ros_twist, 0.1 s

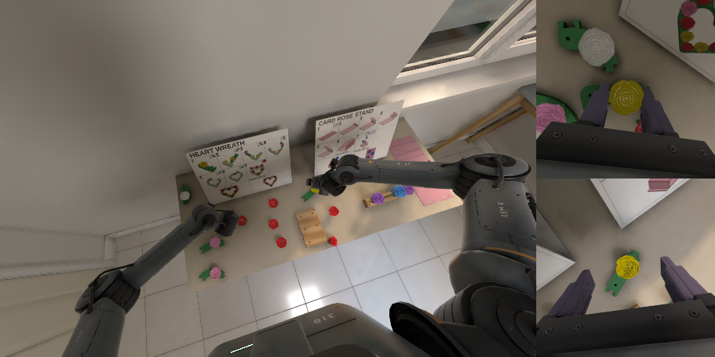R 416 -318 106, 30 -14 -94, -41 -91 0, 94. L 394 126 49, 29 12 -95, 37 -93 -1, 44. Base. Camera 214 -16 893, 35 -10 -93, -28 -96 0

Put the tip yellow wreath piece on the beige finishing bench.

right_twist: {linear: {x: 0.000, y: 0.000, z: 0.000}, angular: {x: 0.00, y: 0.00, z: 0.00}}
right_gripper: {position: 0.094}
left_twist: {linear: {x: -0.006, y: -0.007, z: -0.053}, angular: {x: 0.00, y: 0.00, z: 0.00}}
left_gripper: {position: 0.034}
cmd_vel: {linear: {x: 0.000, y: 0.000}, angular: {z: 0.00}}
